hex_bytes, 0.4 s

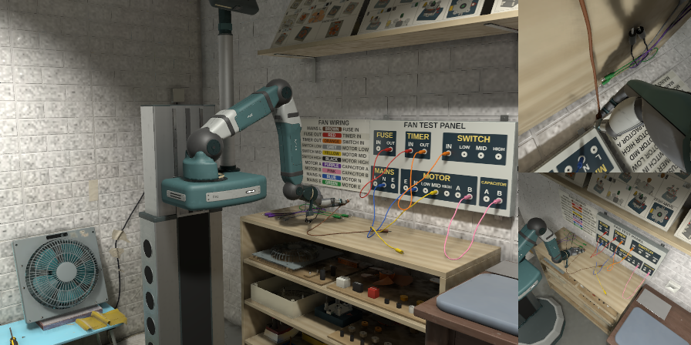R 322 366 1784, 100 5 3, -4 40 91, 1, tips 15 35 124, 17 57 126, 7 44 63. Base. Camera 457, 0 14 99, 100 1 0

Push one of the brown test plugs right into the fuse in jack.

6EA7457898625545BDFFF80E80E802800800800801801811800800800
